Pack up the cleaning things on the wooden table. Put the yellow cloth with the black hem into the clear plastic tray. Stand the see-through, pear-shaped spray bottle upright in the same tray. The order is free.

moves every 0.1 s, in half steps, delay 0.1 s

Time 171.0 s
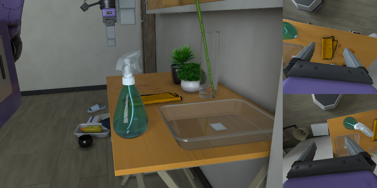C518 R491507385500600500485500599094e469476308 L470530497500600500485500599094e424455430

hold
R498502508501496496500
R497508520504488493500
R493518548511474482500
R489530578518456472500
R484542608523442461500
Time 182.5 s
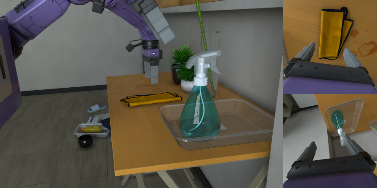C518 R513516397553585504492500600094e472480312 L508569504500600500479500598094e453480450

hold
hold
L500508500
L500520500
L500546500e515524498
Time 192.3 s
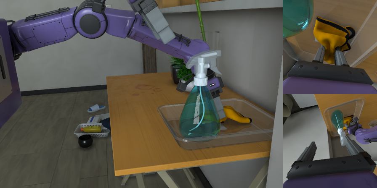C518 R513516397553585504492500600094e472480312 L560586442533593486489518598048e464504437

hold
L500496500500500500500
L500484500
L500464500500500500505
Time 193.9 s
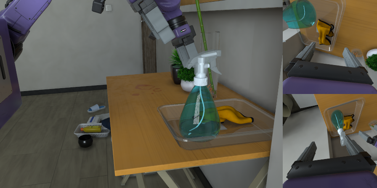C518 R513516397553585504492500600094e472480312 L539545459534593486488519597092e446470440

L474486520
hold
hold
hold
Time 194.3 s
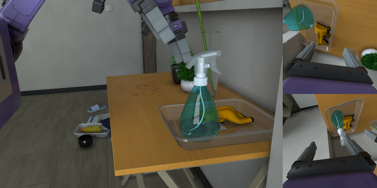C518 R513516397553585504492500600094e472480312 L535542462534593486489519597092e441466441

hold
hold
hold
hold
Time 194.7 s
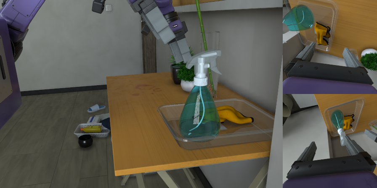C518 R513516397553585504492500600094e472480312 L534542462533593486489519597092e441466441

hold
hold
hold
hold
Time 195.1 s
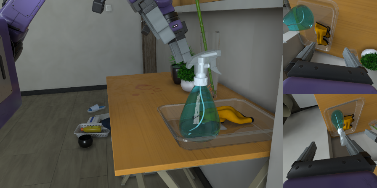C518 R513516397553585504492500600094e472480312 L534542462533593486489519597092e441466441

done
